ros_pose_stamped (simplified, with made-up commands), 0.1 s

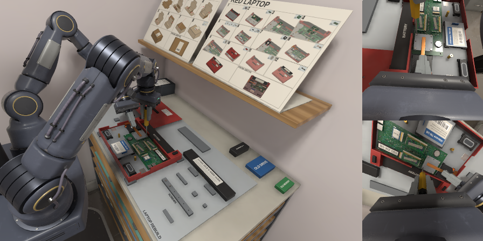R 471 23 139, 0 0 -100, -52 86 0, 16. L 449 113 49, 0 -71 -70, -100 -1 0, 0. Base. Camera 134 -632 620, 53 64 -55, 81 -58 10
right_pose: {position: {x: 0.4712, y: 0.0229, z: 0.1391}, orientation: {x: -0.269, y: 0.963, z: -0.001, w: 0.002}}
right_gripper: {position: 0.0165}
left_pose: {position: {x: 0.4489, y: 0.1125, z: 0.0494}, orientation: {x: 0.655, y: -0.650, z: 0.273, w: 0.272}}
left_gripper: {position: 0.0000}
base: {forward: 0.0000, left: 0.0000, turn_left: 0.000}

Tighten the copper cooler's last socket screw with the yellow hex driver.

right_pose: {position: {x: 0.4715, y: 0.0226, z: 0.1375}, orientation: {x: -0.217, y: 0.976, z: -0.001, w: 0.002}}
right_gripper: {position: 0.0001}
left_pose: {position: {x: 0.4489, y: 0.1121, z: 0.0466}, orientation: {x: 0.656, y: -0.650, z: 0.272, w: 0.271}}
base: {forward: 0.0000, left: -0.0001, turn_left: 0.000}
